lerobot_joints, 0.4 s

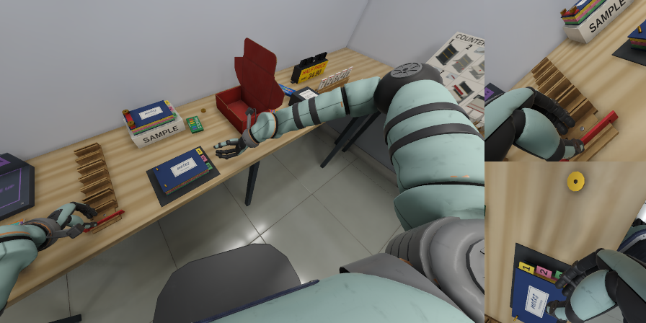R joints 93 56 -110 101 -35 18 -76, 503 -43 93, 15 98 -11, -2 -11 -99, 18, tips 13 24 105, 18 54 106, 4 54 106. L joints -9 44 8 139 59 -98 76, 364 345 58, 4 -13 -99, -95 -32 0, 17, tips 13 -24 105, 18 -54 105, 3 -55 105. Torso joints 232. Base. Camera 139 -19 545, 54 -17 -82, -25 -97 4
{"right_j1.pos": 93.1, "right_j2.pos": 56.1, "right_j3.pos": -109.6, "right_j4.pos": 100.7, "right_j5.pos": -34.9, "right_j6.pos": 18.5, "right_j7.pos": -76.2, "right_grip.pos": 22, "right_thumb_x.pos": 12.9, "right_thumb_y.pos": 23.9, "right_thumb_z.pos": 105.0, "right_index_x.pos": 17.7, "right_index_y.pos": 54.5, "right_index_z.pos": 105.8, "right_middle_x.pos": 3.8, "right_middle_y.pos": 54.0, "right_middle_z.pos": 105.5, "left_j1.pos": -8.5, "left_j2.pos": 44.2, "left_j3.pos": 8.2, "left_j4.pos": 138.7, "left_j5.pos": 59.3, "left_j6.pos": -98.0, "left_j7.pos": 75.7, "left_grip.pos": 22, "left_thumb_x.pos": 12.5, "left_thumb_y.pos": -24.5, "left_thumb_z.pos": 104.8, "left_index_x.pos": 17.7, "left_index_y.pos": -54.3, "left_index_z.pos": 105.4, "left_middle_x.pos": 3.5, "left_middle_y.pos": -54.5, "left_middle_z.pos": 105.0, "t1.pos": 231.8, "forward.pos": 0.0, "left.pos": 0.0, "turn_left.pos": 0.0}

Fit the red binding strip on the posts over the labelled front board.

{"right_j1.pos": 93.1, "right_j2.pos": 56.1, "right_j3.pos": -109.6, "right_j4.pos": 100.7, "right_j5.pos": -34.9, "right_j6.pos": 18.5, "right_j7.pos": -76.2, "right_grip.pos": 22, "right_thumb_x.pos": 13.1, "right_thumb_y.pos": 23.8, "right_thumb_z.pos": 105.0, "right_index_x.pos": 17.7, "right_index_y.pos": 54.6, "right_index_z.pos": 105.8, "right_middle_x.pos": 3.8, "right_middle_y.pos": 53.4, "right_middle_z.pos": 105.5, "left_j1.pos": -9.3, "left_j2.pos": 41.6, "left_j3.pos": 6.0, "left_j4.pos": 136.2, "left_j5.pos": 53.4, "left_j6.pos": -94.0, "left_j7.pos": 73.7, "left_grip.pos": 21, "left_thumb_x.pos": 12.4, "left_thumb_y.pos": -24.5, "left_thumb_z.pos": 104.9, "left_index_x.pos": 17.8, "left_index_y.pos": -54.2, "left_index_z.pos": 105.4, "left_middle_x.pos": 3.4, "left_middle_y.pos": -54.5, "left_middle_z.pos": 105.1, "t1.pos": 231.8, "forward.pos": 0.0, "left.pos": 0.0, "turn_left.pos": 0.0}
